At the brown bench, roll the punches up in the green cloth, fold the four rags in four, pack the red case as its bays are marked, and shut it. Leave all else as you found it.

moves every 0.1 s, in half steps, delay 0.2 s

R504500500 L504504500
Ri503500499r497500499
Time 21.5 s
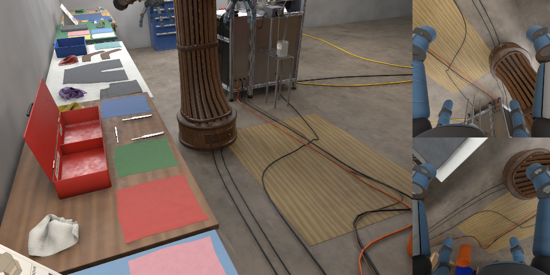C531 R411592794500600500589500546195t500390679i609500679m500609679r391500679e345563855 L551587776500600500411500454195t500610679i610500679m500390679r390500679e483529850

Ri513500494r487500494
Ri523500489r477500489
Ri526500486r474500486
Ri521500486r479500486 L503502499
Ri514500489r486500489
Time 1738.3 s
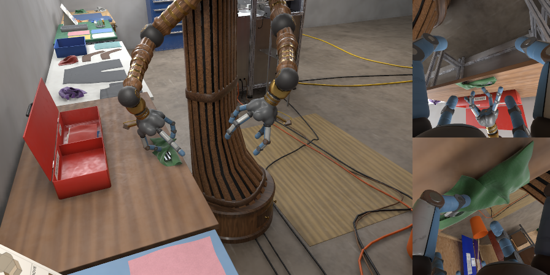C531 R449672537536589529570454555060t500460679i644500659m500539679r354500657e435575615 L533656518450586509547536419159t500589679i590500679m500410679r410500679e584569612

hold
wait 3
R499500502
R499502502
R499502502
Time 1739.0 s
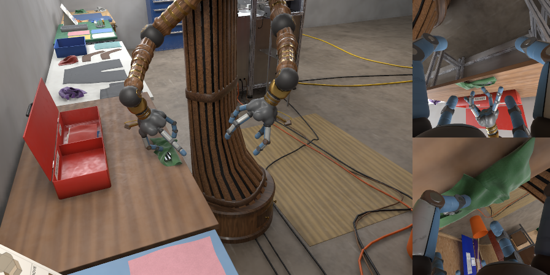C531 R450672537536589529570454555060t500460679i644500659m500539679r354500657e435576615 L533655518450586509547536419159t500589679i590500679m500410679r410500679e584569612

R499504502
R499504502
R506502502
R510498502
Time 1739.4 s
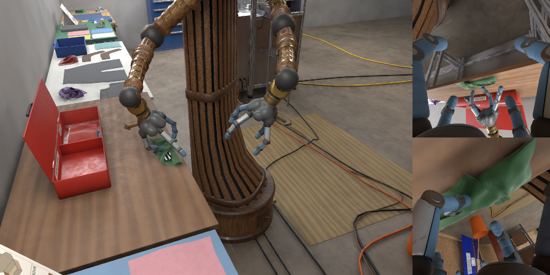C531 R450672536536589529570453555059t500460679i644500659m500539679r354500657e435576614 L533656518450586509547536419159t500589679i590500679m500410679r410500679e584569612

R513498500
R513498500
R513498500
R513498500
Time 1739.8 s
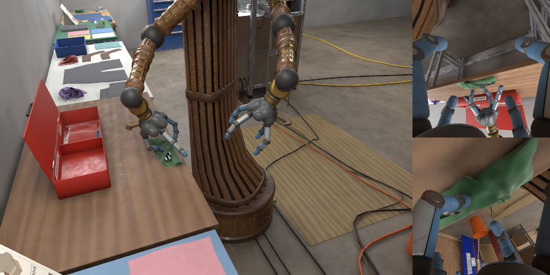C531 R452673536536589529570454555059t500460679i644500659m500539679r354500657e435576614 L533656518450586509547536419159t500589679i590500679m500410679r410500679e584569612

R513498500
R513498500
R513500499
R515500499
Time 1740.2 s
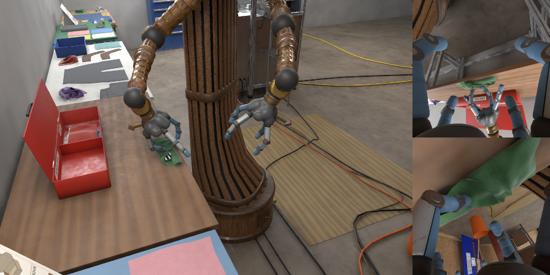C531 R455673536536589529570454555059t500460679i644500659m500539679r354500657e436577615 L533656518450586509547536419159t500589679i590500679m500410679r410500679e584569612

R515500499
R515500499
hold
R503500503
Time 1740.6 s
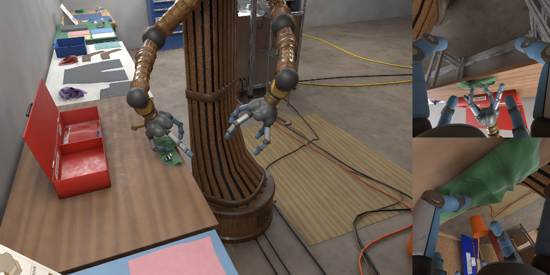C531 R458673535536589529570454555059t500460679i644500659m500539679r354500657e436578614 L533656518450586509547536419159t500589679i590500679m500410679r410500679e584569612

hold
hold
hold
R500486500
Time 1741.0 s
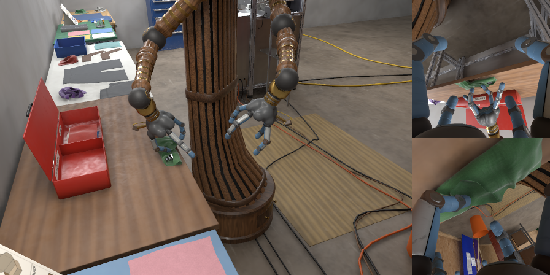C531 R459673535536589529570454555059t500460679i644500659m500539679r354500657e437578614 L533656518450586509547536419159t500589679i590500679m500410679r410500679e584569612

R500472500t500500499
R499466502
R499470502500502500500
R487482500499514502500
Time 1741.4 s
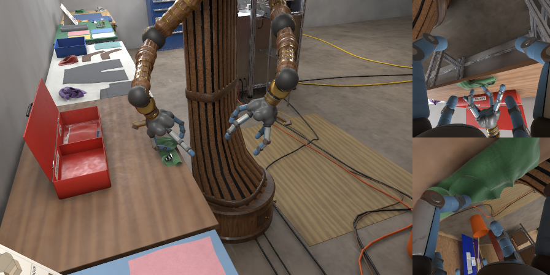C531 R459670535536589529570454555059t500460679i644500659m500539679r354500657e436577615 L533656518450586509547536419159t500589679i590500679m500410679r410500679e584569612

R475494499497526503500t500501500m500499500
R468502499496532505500i501500499m500496499r501500501e519512524
R468502499498532506500t500500501i502500498m500498500r501500500e519514522
R468502499498532506500t500501500i501500499m500497499r501500501
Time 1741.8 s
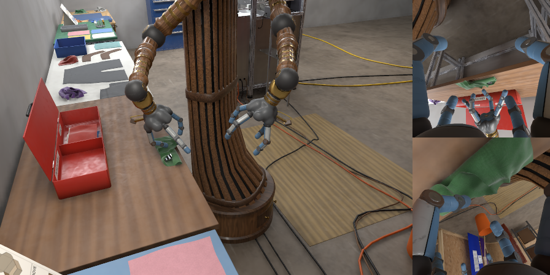C531 R456666534537589524576455548059t500461678i644500659m500539679r354500657e436576618 L533656518450586509547536419159t500589679i590500679m500410679r410500679e584569612

R468502499495532507500t500505498i499500501m500493497r505500504
R469502497495532507500t500501500i502500498m500499500r499500499
R473502498497528507500t500503499i501500499m500497499r501500501
R483500500499518504500t500505498i497500502m500493498r507500505
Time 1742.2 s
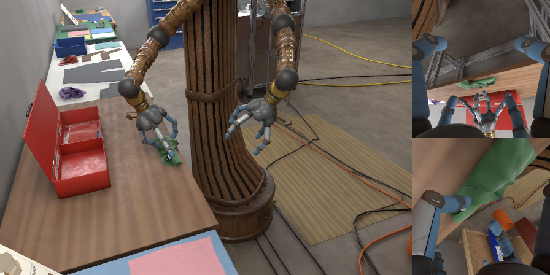C531 R449667533538592513587460529053t500463678i643500660m500535677r356500659e441579624 L533656518450586509547536419159t500589679i590500679m500410679r410500679e584568612

Rt500499501i504500496m500503502r498500499
Ri505500496
Ri509500492
R499500502i505500496
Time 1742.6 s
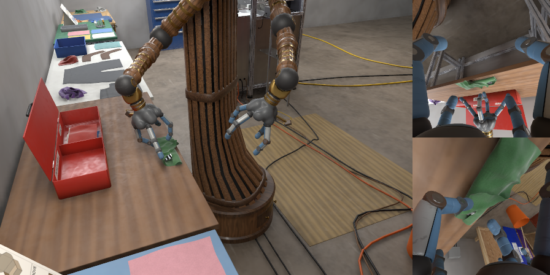C531 R445668532537593507591462516044t500466677i639500664m500531676r359500662e443580627 L533655518450586509547536419159t500589679i590500679m500410679r410500679e584568611

R496506505500508500500r498500498
R491512507499516497500m500501500
R488514508500518496500
R489514507500516496500i502500498
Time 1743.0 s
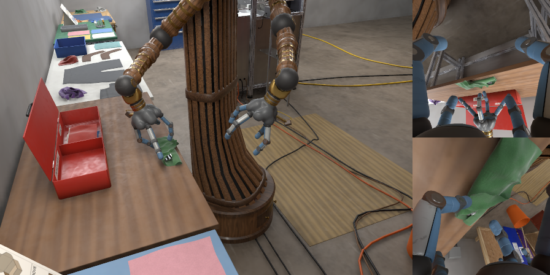C531 R445668532537593506592462514054t500463679i646500658m500536679r356500659e443580627 L533656518450586509547536419159t500589679i590500679m500410679r410500679e584568611

R494516504501510498500i502500498
R500518504
R503518503500500500500
R503516503i503500497
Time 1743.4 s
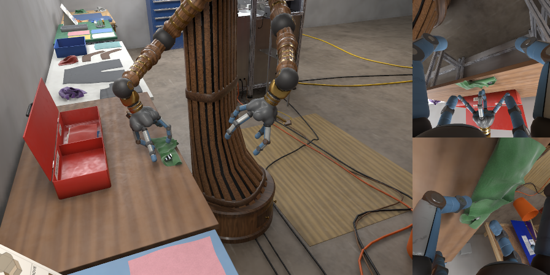C531 R443672533540592501591460504055t500463679i644500659m500537679r356500659e446583629 L533656518450586509547536419159t500589679i590500679m500410679r410500679e584568611

R507508503
R512500502
R516498502
R517496500
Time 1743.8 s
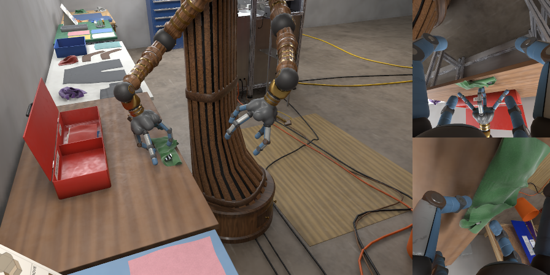C531 R444675533540591502591460504055t500463679i644500660m500537679r356500659e447584628 L533656518450586509547536419159t500589679i590500679m500410679r410500679e584568611

R519492501
R522490500
R524490498
R524490498
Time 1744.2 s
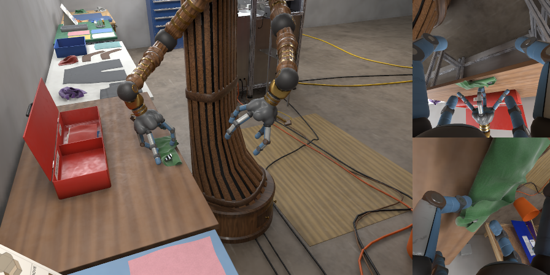C531 R447675533540592502591460504055t500463679i644500660m500537679r356500659e448584629 L533656518450586509547536419159t500589679i590500679m500410679r410500679e584568611

R522494498
R522498500
R520498499
R518498498
